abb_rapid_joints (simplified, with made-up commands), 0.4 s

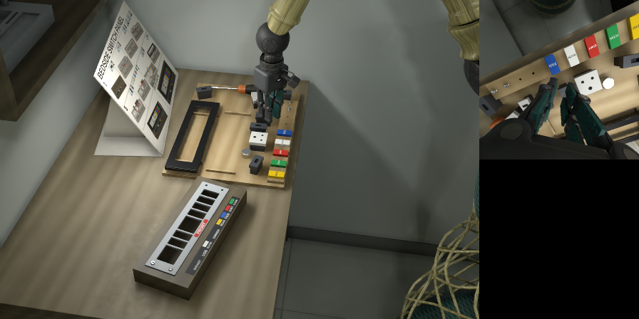R joints 154 26 -35 123 -10 -22 39, 477 -584 871, 1 1 -100, 95 31 1, 18. Torso joints 584. Base. Camera 1052 649 1868, -28 -70 -65, -93 36 0
MoveAbsJ [154.5,25.8,-34.9,122.6,-9.7,-22.2,38.8], v10, fine, tool0;
g_MoveTo 17.7;
Set_torso [583.9];
Set_base [0.0,0.0,0.0];

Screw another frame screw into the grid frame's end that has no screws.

MoveAbsJ [161.5,31.1,-45.1,123.3,-18.7,-22.3,28.2], v300, fine, tool0;
